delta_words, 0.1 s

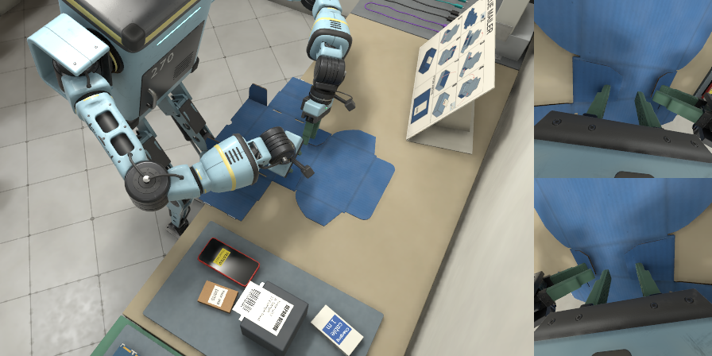R 55 1037 728, 24 88 41, -45 47 -76, 45. L 105 1038 813, -23 89 -40, -45 -46 -76, 45. Base. Camera 1072, -2 84 54, 100 2 0

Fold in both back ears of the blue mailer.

R right 1 down 5 away 1 tipaway 0 open 1 L left 1 down 7 near 1 tipaway 0 open 1
